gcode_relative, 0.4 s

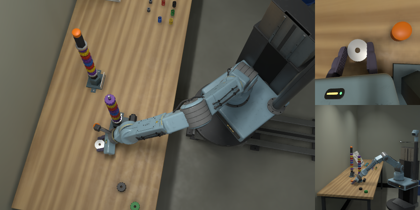R 739 -177 726, 59 -45 -67, -62 -79 -1, 44. Base. Camera 760 268 2211, -21 -27 -94, -80 60 1

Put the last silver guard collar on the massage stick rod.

G91 G1 X-2.0 Y2.2 Z12.9 A0.0 B0.0 C0.0 S34.4
